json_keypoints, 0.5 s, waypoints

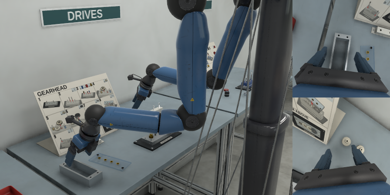R 607 -116 103, 47 12 -87, 62 -75 23, 64. L 424 397 85, 49 4 -87, 7 -100 0, 88. Base. Camera -438 994 677, 62 -71 -33, -76 -65 -1
{"right": {"points": [550.6, -130.1, 207.4, 581.5, -84.5, 92.9, 633.2, -147.6, 112.5]}, "left": {"points": [365.4, 392.5, 189.9, 427.2, 343.1, 84.9, 420.0, 450.4, 85.2]}, "base": [0.0, 0.0, 0.000]}

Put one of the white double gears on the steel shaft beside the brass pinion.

{"right": {"points": [621.9, -154.2, 170.8, 651.0, -87.5, 66.6, 695.1, -158.9, 67.0]}, "left": {"points": [365.4, 392.3, 189.9, 427.2, 342.9, 84.9, 420.0, 450.3, 85.2]}, "base": [-0.1, 0.1, 0.000]}
